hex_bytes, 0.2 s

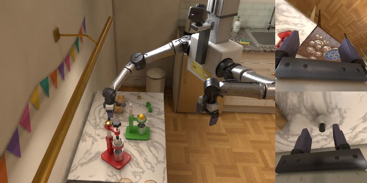R -192 1175 1400, 1 100 0, -6 0 -100, 51. L 341 830 965, 0 100 0, 44 0 -90, 94. Base. Camera 2057, 0 57 82, 100 0 0

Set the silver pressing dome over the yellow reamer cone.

7C17FC81C800800800740800800800800800800000800800800
